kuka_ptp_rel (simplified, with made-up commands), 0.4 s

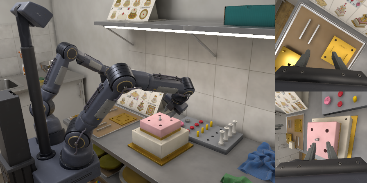R joints 42 23 23 79 11 74 -31, 497 -335 230, 21 58 -79, 15 -81 -56, 30. L joints -37 39 -49 92 4 44 20, 546 242 141, 23 11 -97, 43 -90 0, 64. Torso joints 531. Base. Camera -381 -1091 749, 63 71 -33, 74 -67 -3

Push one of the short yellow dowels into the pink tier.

R: PTP_REL {A1 -0.11, A2 -0.02, A3 0.01, A4 0.04, A5 -0.05, A6 -0.07, A7 0.12}
L: PTP_REL {A1 0.17, A2 0.00, A3 0.07, A4 -0.05, A5 0.05, A6 -0.01, A7 -0.12}
SET_base({forward -16.7, left -73.3, turn_left 4.01})
